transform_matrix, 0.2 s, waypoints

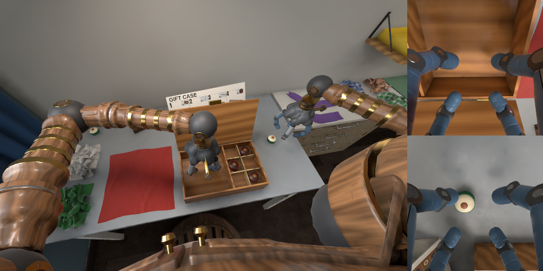R 504 -539 129, 0 0 -100, -70 72 0, 70, tips 0 -45 179, 45 0 179, 0 45 179, -45 0 179. L 400 -66 165, 6 2 -100, -70 71 -3, 68, tips 0 44 179, 44 0 179, 0 -44 179, -44 0 179. Base. Camera 106 -18 809, 55 -11 -83, -19 -98 0
right matrix: -0.718 -0.696 0.000 0.504 -0.696 0.718 -0.001 -0.539 0.001 -0.001 -1.000 0.129; gripper: 0.070; thumb: 0.000 -0.045 0.179; index: 0.045 0.000 0.179; middle: 0.000 0.045 0.179; ring: -0.045 0.000 0.179
left matrix: -0.712 -0.699 0.063 0.400 -0.700 0.714 0.016 -0.066 -0.056 -0.032 -0.998 0.165; gripper: 0.068; thumb: 0.000 0.044 0.179; index: 0.044 0.000 0.179; middle: 0.000 -0.044 0.179; ring: -0.044 0.000 0.179
base: 0.000 0.000 0.000

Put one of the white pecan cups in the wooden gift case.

right matrix: -0.717 -0.697 0.000 0.509 -0.697 0.717 -0.002 -0.532 0.001 -0.002 -1.000 0.123; thumb: 0.000 -0.044 0.179; middle: 0.000 0.044 0.179; ring: -0.044 0.000 0.179
left matrix: -0.708 -0.701 0.086 0.403 -0.701 0.712 0.032 0.056 -0.083 -0.038 -0.996 0.165
